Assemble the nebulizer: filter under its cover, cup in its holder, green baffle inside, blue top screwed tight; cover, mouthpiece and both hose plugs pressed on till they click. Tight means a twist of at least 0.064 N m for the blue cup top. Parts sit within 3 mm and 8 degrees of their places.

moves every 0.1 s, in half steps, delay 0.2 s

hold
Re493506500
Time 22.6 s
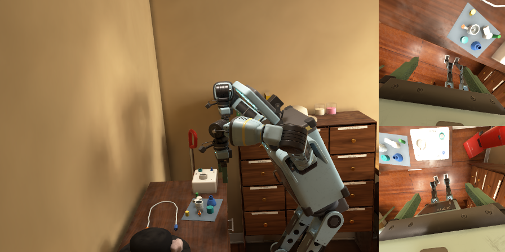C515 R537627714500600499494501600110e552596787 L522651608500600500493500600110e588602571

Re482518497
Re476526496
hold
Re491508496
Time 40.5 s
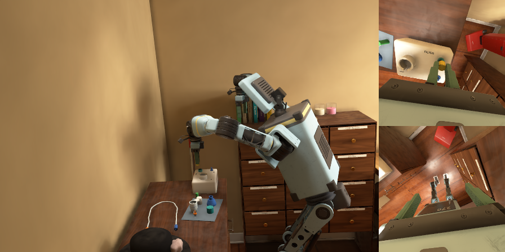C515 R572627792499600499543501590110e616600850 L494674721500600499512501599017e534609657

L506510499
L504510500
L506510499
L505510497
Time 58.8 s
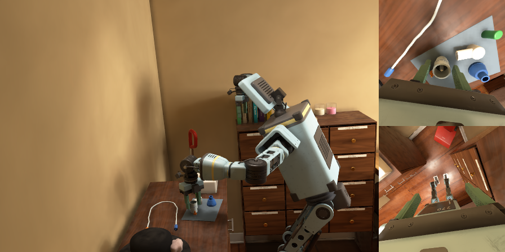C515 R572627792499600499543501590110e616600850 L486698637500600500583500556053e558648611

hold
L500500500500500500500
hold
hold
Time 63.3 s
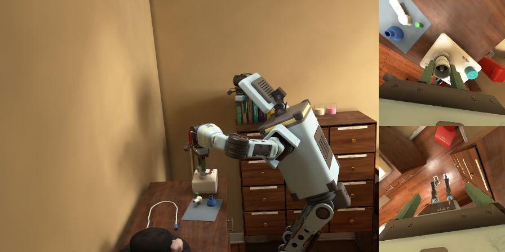C515 R572627792499600499543501590110e616600850 L500675694500600500467500594037e541625631

L500510500
L500512500
L500512500
L500510500
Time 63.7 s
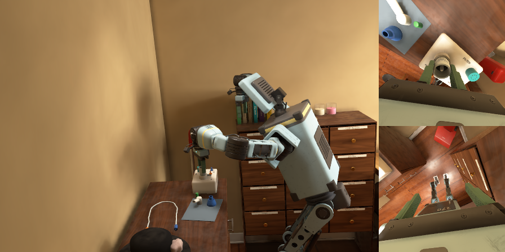C515 R572627792499600499543501590110e616600850 L500677694500600500467500594037e541626630

L500510500
L500508500
hold
hold
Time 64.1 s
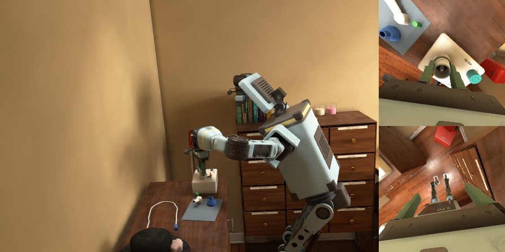C515 R572627792499600499543501590110e616600850 L500680694500600500467500594037e541627630

L500500500500500500514
hold
hold
hold
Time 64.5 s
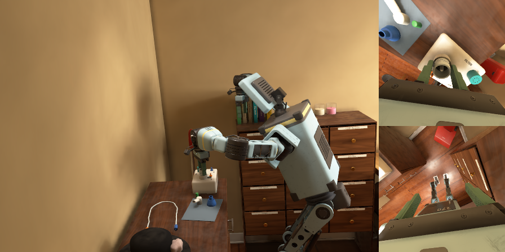C515 R572627792499600499543501590110e616600850 L500680694500600500467500594051e541627630

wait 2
L500480500
L499458498
L498444497500502500500
L496444489500508500479
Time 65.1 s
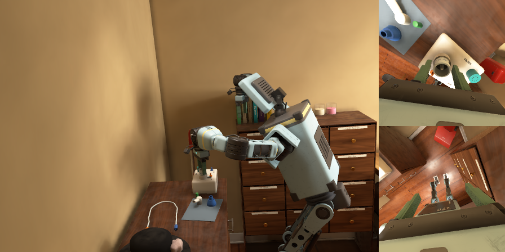C515 R572627792499600499543501590110e616600850 L500676694500600500467500594051e542625630

L483460464500528500500
L472482438500550500500
L464502421500566500500e515534470
L463516419500574500500
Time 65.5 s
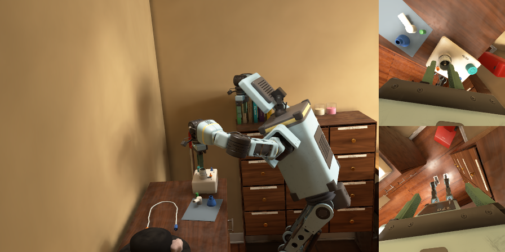C515 R572627792499600499543501590110e616600850 L496667687500600500486500599030e544625628

L470540434500578500500
L478560452499578503500
L485580467499576503500
L490586476498568501500
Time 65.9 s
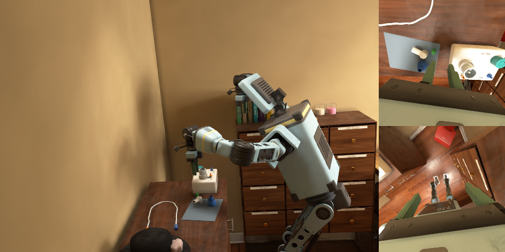C515 R572627792499600499543501590110e616600849 L490675672500600501541500591030e547632622

L493572485500544500500
L497550495500520500500
L499526498
L502508499500502500500
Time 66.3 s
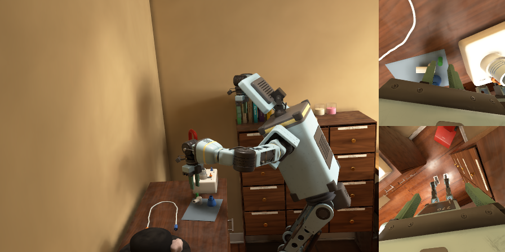C515 R572627792499600499543501590110e616600850 L489691669500600500570500571030e548638620

hold
hold
hold
L506514494
L511528487
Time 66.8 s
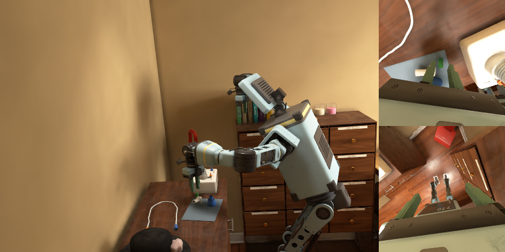C515 R572627792499600499543501590110e616600850 L489691669500600500570500571030e548638620

L507534489
L502530496
L502520499
hold
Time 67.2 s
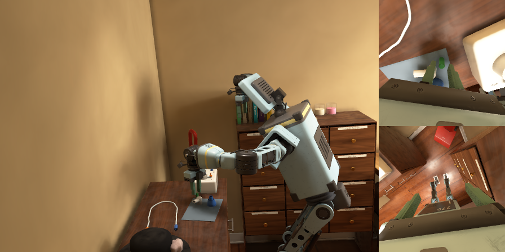C515 R572627791499600499543501590110e616600850 L490698667500600500570500571030e549640618

L500500500
L500500500500500500482
hold
hold
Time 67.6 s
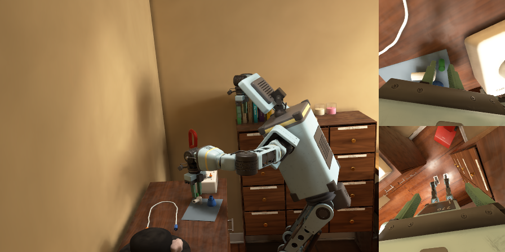C515 R572627792499600499543501590110e616600850 L490699667500600500570500571030e549641618

hold
hold
L500500500500500500497
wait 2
L500476500
L500452500
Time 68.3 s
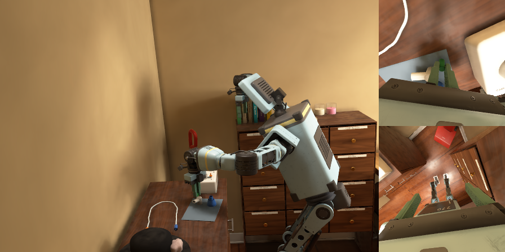C515 R572627792499600499543501590110e616600850 L490699667500600500570500571014e549641618

L499438503
L501434506
L503424512498500501500e492482510
L506418522
